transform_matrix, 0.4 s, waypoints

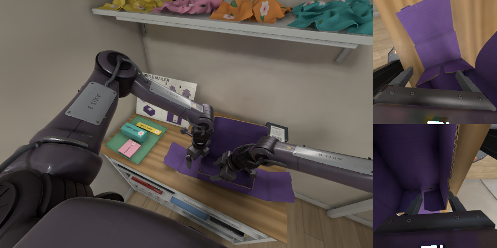R 428 32 97, -6 45 -89, -99 -13 0, 65. L 450 129 107, -3 1 -100, 95 -30 -3, 110. Base. Camera 125 34 723, 61 29 -74, 43 -90 0
right matrix: 0.116 -0.991 -0.062 0.428 -0.882 -0.131 0.452 0.032 -0.457 0.002 -0.890 0.097; gripper: 0.065
left matrix: 0.303 0.953 -0.028 0.450 0.953 -0.303 0.009 0.129 0.000 -0.029 -1.000 0.107; gripper: 0.110
base: 0.000 0.000 0.000

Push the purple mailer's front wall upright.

right matrix: 0.116 -0.991 -0.060 0.437 -0.882 -0.131 0.453 0.033 -0.457 0.000 -0.890 0.097; gripper: 0.064
left matrix: 0.305 0.950 -0.069 0.447 0.952 -0.305 0.019 0.131 -0.003 -0.072 -0.997 0.098
